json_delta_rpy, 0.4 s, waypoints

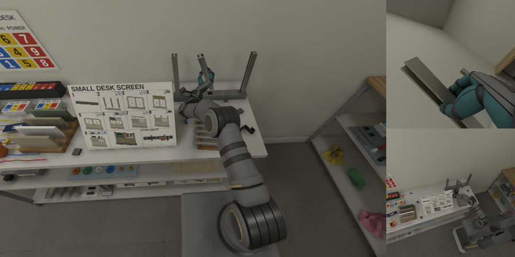R 700 55 223, 95 -1 31, -9 -96 28, 12, tips 13 28 104, 17 53 105, 4 51 104. Base. Camera 14 155 694, 59 -4 -81, -6 -100 0

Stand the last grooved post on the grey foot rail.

{"arm": {"position": {"x": -0.9, "y": 0.1, "z": -23.3}, "rotation": {"roll": 1.1, "pitch": 1.3, "yaw": 0.9}, "grip": 0.00, "thumb": {"thumb_x": 2.2, "thumb_y": 17.0, "thumb_z": -6.0}, "index": {"index_x": -0.5, "index_y": -14.4, "index_z": -5.1}, "middle": {"middle_x": -0.4, "middle_y": -5.6, "middle_z": -2.5}}}
